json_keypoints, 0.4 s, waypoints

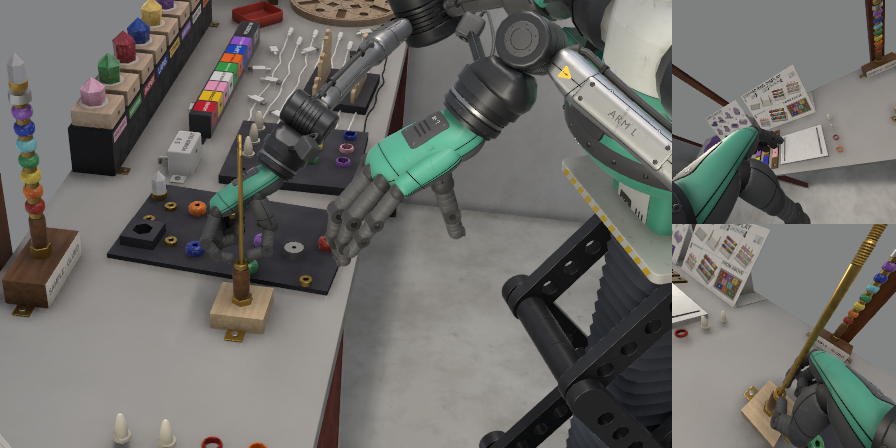R 526 -132 884, 3 34 -94, 100 -6 1, 6, tips 18 31 107, 19 61 108, 6 44 67, -10 42 59, -21 40 54. L 432 250 1174, 0 0 -100, -100 0 0, 96, tips 15 12 123, 21 -106 124, 4 -106 125, -13 -107 122, -28 -104 102. Base. Camera 712 1075 1751, -21 -81 -55, -97 23 4
{"right": {"points": [522.7, -173.4, 996.7, 512.9, -131.7, 883.9, 538.8, -133.1, 884.1], "thumb": [18.2, 31.3, 106.6], "index": [18.6, 60.7, 108.1], "middle": [6.4, 43.7, 66.9], "ring": [-9.9, 41.8, 59.0], "little": [-21.4, 40.3, 54.0]}, "left": {"points": [432.5, 250.2, 1294.0, 374.3, 250.2, 1174.1, 490.3, 250.2, 1173.8], "thumb": [15.1, 12.0, 123.1], "index": [21.1, -105.7, 124.2], "middle": [4.0, -106.3, 125.3], "ring": [-12.5, -106.8, 121.6], "little": [-28.1, -104.4, 102.2]}, "base": [0.0, 0.0, 0.000]}

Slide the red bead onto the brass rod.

{"right": {"points": [394.6, -265.4, 958.9, 388.3, -219.2, 846.2, 429.9, -233.8, 846.5], "thumb": [16.5, 19.9, 106.1], "index": [16.4, 73.8, 108.0], "middle": [6.4, 43.4, 74.4], "ring": [-9.8, 41.4, 64.7], "little": [-21.6, 40.3, 57.5]}, "left": {"points": [432.4, 250.0, 1294.1, 374.1, 250.0, 1174.2, 490.1, 250.1, 1174.0]}}
